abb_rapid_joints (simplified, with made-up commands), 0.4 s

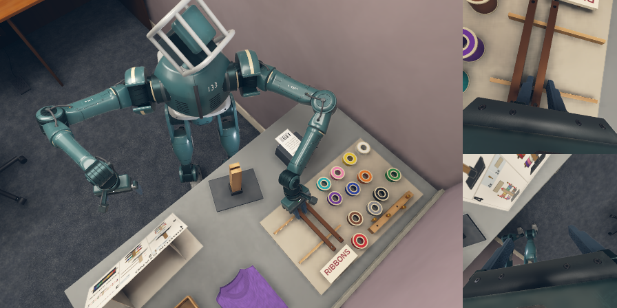R joints 127 60 -111 101 -71 98 -141, 433 -319 222, 0 0 -100, 0 -100 0, 110. L joints 104 47 -123 93 -115 62 86, 581 327 35, 44 26 -86, 49 -87 -1, 28. Torso joints 411. Base. Camera 821 12 1274, -41 7 -91, 19 98 -1
T_ROB_R: MoveAbsJ [126.7,60.5,-110.8,101.1,-70.6,98.0,-141.2], v10, fine, tool0;
T_ROB_R: g_MoveTo 110.0;
T_ROB_L: MoveAbsJ [103.6,47.1,-122.5,93.4,-114.7,61.6,85.6], v10, fine, tool0;
T_ROB_L: g_MoveTo 27.6;
Set_torso [410.9];
Set_base [0.0,0.0,0.0];

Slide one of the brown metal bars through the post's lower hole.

T_ROB_L: MoveAbsJ [103.6,47.1,-122.4,93.0,-113.9,61.5,84.9], v10, fine, tool0;
T_ROB_L: g_MoveTo 8.6;
Set_base [0.1,-0.1,0.0];
